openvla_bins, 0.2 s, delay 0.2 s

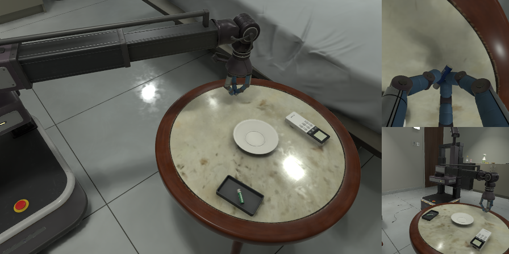R 164 -138 1034, -1 66 75, 79 -46 41, 5, tips 0 -16 147, 7 5 147, -6 5 146. Camera 1151, 1 -66 -75

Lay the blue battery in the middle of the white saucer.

130 133 124 132 137 122 0 128 128 128 128 128 128 128 128 128
